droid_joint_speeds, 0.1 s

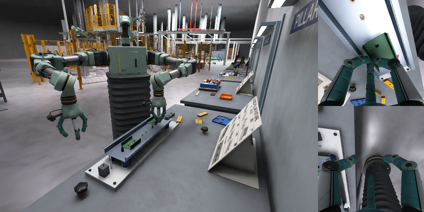R joints 88 50 -101 84 -117 92 -10, 542 -352 135, 0 1 -100, -96 -28 0, 69, tips 0 -42 147, 37 21 147, -37 21 146. L joints 84 23 -100 96 -126 94 -95, 492 82 113, 0 1 -100, -77 -64 0, 0, tips 0 9 146, 6 -5 144, -5 -5 145. Torso joints 447. Base. Camera 1271 -225 492, -88 35 -33, 37 93 1

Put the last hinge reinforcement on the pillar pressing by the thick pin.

[0.00, 0.00, 0.00, 0.00, 0.00, 0.00, 0.00, 0.52, 0.000, 0.000, 0.000, 0.000, 0.000, 0.000, 0.000, 0.000, 0.000, 0.00, -0.01, 0.00, 0.02, -0.01, 0.00, 0.02, 0.83, 0.000, 0.000, 0.000, 0.000, 0.000, 0.000, 0.000, 0.000, 0.000, 0.000, 0.000, 0.000, 0.00]
